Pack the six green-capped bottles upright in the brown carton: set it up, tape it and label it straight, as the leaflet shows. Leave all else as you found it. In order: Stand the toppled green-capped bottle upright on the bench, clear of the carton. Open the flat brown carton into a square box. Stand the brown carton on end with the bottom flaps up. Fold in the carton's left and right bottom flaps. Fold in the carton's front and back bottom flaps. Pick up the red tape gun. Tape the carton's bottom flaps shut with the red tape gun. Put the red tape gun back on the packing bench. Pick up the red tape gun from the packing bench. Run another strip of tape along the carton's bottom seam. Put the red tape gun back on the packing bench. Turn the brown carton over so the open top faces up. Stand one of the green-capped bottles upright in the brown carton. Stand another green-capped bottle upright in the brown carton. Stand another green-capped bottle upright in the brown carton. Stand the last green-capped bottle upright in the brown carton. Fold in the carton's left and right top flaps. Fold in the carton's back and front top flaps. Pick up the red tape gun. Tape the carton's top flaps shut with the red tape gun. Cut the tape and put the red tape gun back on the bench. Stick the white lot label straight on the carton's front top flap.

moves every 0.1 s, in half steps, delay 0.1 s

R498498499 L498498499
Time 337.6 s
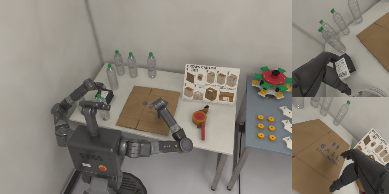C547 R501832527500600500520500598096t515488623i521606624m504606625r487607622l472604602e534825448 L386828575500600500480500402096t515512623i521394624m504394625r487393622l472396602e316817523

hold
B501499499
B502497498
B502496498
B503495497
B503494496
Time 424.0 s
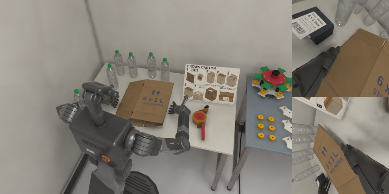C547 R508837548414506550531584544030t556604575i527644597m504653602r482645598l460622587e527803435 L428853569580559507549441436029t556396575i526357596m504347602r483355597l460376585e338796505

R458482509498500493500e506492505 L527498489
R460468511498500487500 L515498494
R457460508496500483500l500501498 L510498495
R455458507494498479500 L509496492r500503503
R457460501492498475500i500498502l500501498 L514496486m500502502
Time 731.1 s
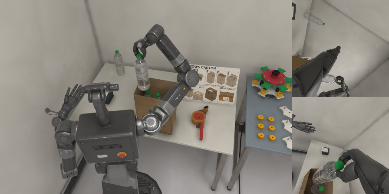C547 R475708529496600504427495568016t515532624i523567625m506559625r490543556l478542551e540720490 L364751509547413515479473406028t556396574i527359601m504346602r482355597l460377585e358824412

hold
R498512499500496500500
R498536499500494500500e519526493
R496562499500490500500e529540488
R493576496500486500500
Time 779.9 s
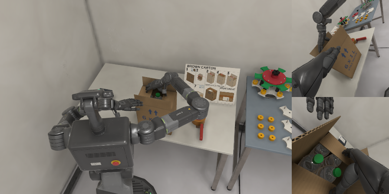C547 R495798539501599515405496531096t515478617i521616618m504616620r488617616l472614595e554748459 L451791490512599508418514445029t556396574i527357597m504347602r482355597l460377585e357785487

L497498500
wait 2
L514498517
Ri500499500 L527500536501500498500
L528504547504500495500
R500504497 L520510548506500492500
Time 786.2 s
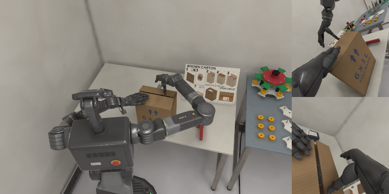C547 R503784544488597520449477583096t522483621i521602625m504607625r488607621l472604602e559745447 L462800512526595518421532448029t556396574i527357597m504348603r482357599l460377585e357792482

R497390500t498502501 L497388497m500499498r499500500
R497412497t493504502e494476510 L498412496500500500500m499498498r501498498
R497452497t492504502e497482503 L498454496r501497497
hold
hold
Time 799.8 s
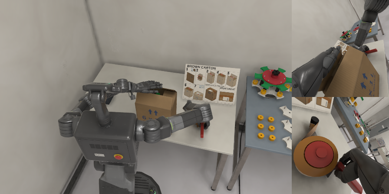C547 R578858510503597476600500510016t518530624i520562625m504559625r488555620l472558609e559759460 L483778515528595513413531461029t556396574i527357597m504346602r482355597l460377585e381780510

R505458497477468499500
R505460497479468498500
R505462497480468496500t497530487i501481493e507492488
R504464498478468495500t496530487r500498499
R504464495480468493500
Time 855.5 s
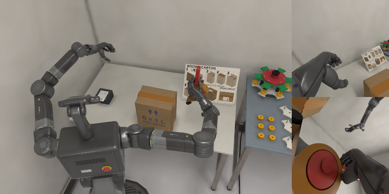C547 R556746511520472594403482516015t504527623i522556623m504559625r488563622l474566609e546733394 L426720553552585509465531411057t515489625i521417625m504417625r488416621l474418611e338718478

hold
hold
R497496500
hold
R494494500
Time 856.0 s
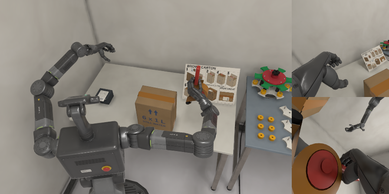C547 R556746511521472594403482516015t504527623i522556623m504559625r488563622l474566609e546733394 L426720553552585509465531411057t515489625i521417625m504417625r488416621l474418611e338718478

hold
hold
hold
B507497498
Rm501492497l500499500 B520491495
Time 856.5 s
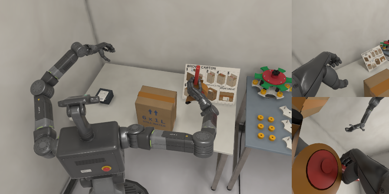C547 R555746512521472594403482516015t504527623i522556623m504559625r488563622l474566609e546733394 L426720553552585509465531411057t515489625i521417625m504417625r488416621l474418611e338718478

B533484491
B543479489
B549476488
Rt501530489m500493498 B548476489
B541480490
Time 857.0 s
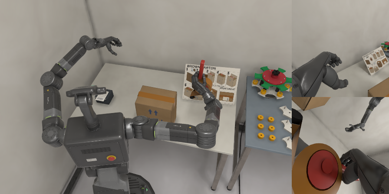C547 R565746526524472593404482519015t504527623i522556623m505559625r488563622l473567609e553734409 L438721572552585507462531413058t515489625i521417625m504417625r488416621l474418611e348718500

B529486492
B514493496
hold
R493490486500500500500
hold
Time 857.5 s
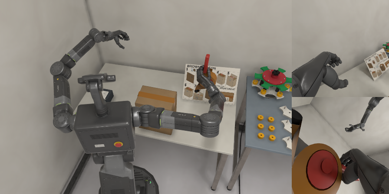C547 R573746537526472592404482521015t504527623i522556623m505559625r488563622l473567609e557733418 L446720586552585506460531413058t515489625i521417625m504417625r488416621l474418611e353718514

Rt502530489m500493497
hold
hold
hold
hold
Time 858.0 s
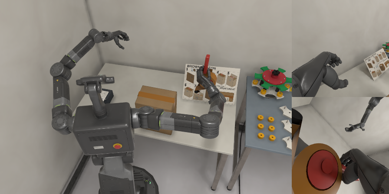C547 R573746536526472593404482521015t504527623i522556623m505559625r488563622l473567609e557733419 L446721585552585506460531413058t515489625i521417625m504417625r488416621l474418611e354718514

hold
hold
R466494531501494496500t503530489
R432494563504488493500
R412492580505484494500
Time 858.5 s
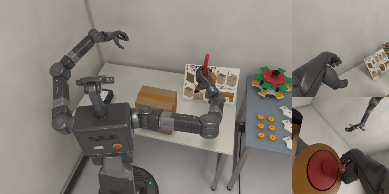C547 R571745538525472593404483520015t504527623i522555623m505559625r488563622l473567609e558734420 L446720584552585506460531414058t515489625i521417625m504417625r488416621l474418611e354718515

R413492578505486494500
R414492574504486493500
R415492570504486493500
R414490568505488497500
R411492566507490501500
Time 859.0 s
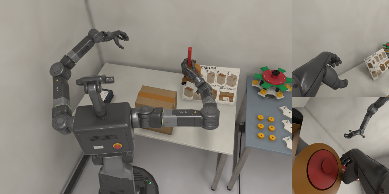C547 R548744558510467594401488506015t505527623i522556623m505559625r488563622l474567609e562739437 L446720585552585506460531413058t515489625i521417625m504417625r488416621l474418611e354718514

R406492562508492506500
R408494556509494511500
R426494545508502515500
R447494531506508518500t504531489l500498500
R476494516503516521500
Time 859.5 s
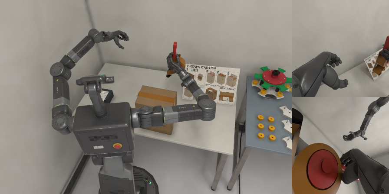C547 R525743574508461591402480500015t505527623i522556623m505559625r488563622l474567609e562746456 L446721585552585506460531413058t515489625i521417625m504417625r488416621l474418611e354718514

R503496503502522523500
R532502487499528523500
R549508473496532517500
R565514460493534515500
R575518451491534511500
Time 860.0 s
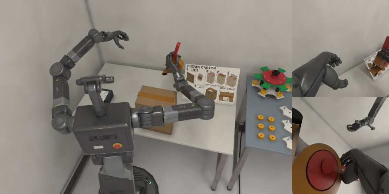C547 R530745575535465587410461521015t505527623i522555623m505559625r488563622l473566609e562747456 L446720585552585506460531413058t515489625i521417625m504417625r488416621l474418611e354718514

R582524443489534509500
R580526442491532508500e503482447
R573534441490530505500e500490450
R569540440489530504500e497486453
R561550437489526504500
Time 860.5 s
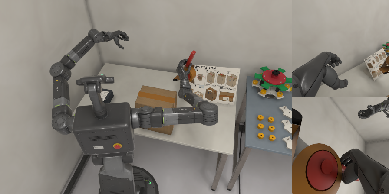C547 R552753561562476575424457549015t505527623i522555623m505559625r488563622l474566609e562742443 L446720585552585506460531413058t515489625i521417625m504417625r488416621l474418611e354718514

R556558437489524501500
R551564433490522499500
R545568434490520499500
R545570434488518498500
R545570434488518498500
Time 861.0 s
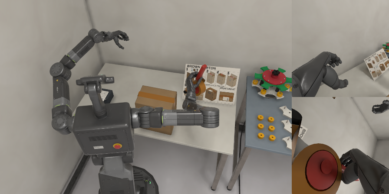C547 R568770543577483562437462568015t505527624i522555623m505559625r488563622l474566609e562738436 L446720585552585506460531413058t515489625i521417625m504417625r488416621l474418611e354718515

R545570434490520497500t504531489l500497499
R544570435491520498500
R545572434488520498500
R545570434488520498500
R544570435490520499500
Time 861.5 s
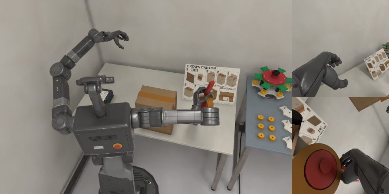C547 R581790526586487549449470581016t506527624i522556623m505559625r488562622l474565609e562738437 L446720585552585506460531413058t515489625i521417625m504417625r488416621l474418611e354718515

R542570438489520501500
R538566446489520504500
R530560455489522509500
R519556469491522516500
R510550479493522520500
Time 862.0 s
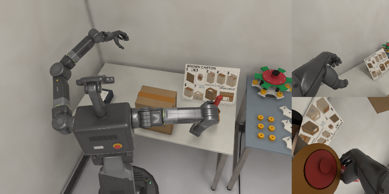C547 R593809510594493534465477591016t506527624i523556623m505559625r488562622l474565609e563743444 L446720585552585506460531413058t515489625i521417625m504417625r488416621l474418611e354718514

R502544491494522526500
R498540499494524529500
R496534505497526529500
R496530505499528526500
R496522505502530523500
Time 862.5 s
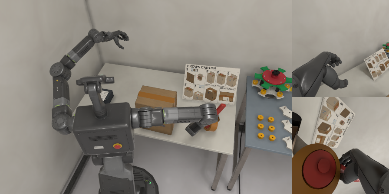C547 R595823507598516513491477597016t506527624i523556624m505559625r488562622l474565609e562747449 L446720585552585506460531413058t515489625i521417625m504417625r488416621l474418611e354718514

R496516505503532521500
R496512505505534519500
R497510503504534517500
R499510504504534517500
R499512504503534518500
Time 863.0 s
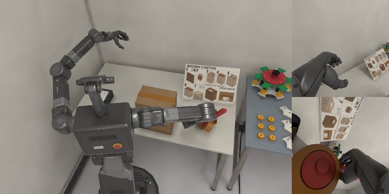C547 R594829507593534486524475594016t506527624i523556624m505559625r488562622l474565608e562751454 L446720585552585506460531413058t515489625i521417625m504417625r488416621l474418611e354718514

R498512506504534517500
R496512505506534515500
R493514505508534515500
R493514505511534515500e493510533
R492516506512534513500
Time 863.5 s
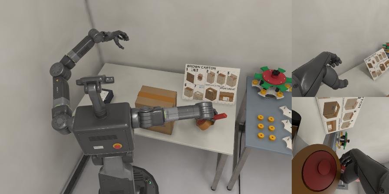C547 R594834508578548461555476580015t506527624i522556623m505559625r488562622l473565609e561754461 L446720585552585506460531413058t515489625i521417625m504417625r488416621l474418611e354718514

R492514506512534513500
R492516504512536513500
R492516504512534513500
R492516504512534513500
R492518504514534512500
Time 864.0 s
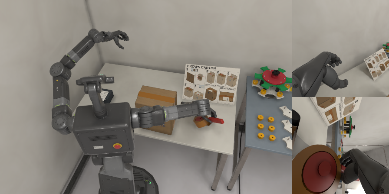C547 R591840509556563446580476555015t505527624i522555623m505559625r488562622l473565609e558757469 L446720585552585506460531413058t515489625i521417625m504417625r488416621l474418611e354718515

R490520502516532509500
R490522502519532508500m499494498r501495499
R490524502519532508500
R490524502519532508500
R489526501520532507500
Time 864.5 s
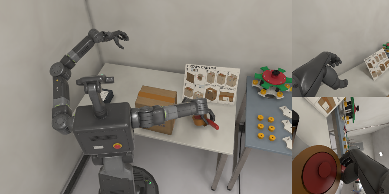C547 R588847510533576443594478525015t505527624i522555623m504559625r488562622l473565609e556761474 L446720585552585506460531413058t515489625i521417625m504417625r488416621l474418611e354718514

R490526499522532505500
R490528499522532505500
R490528499521530502500e491510514
R490528499523530501500
R490530499523532501500
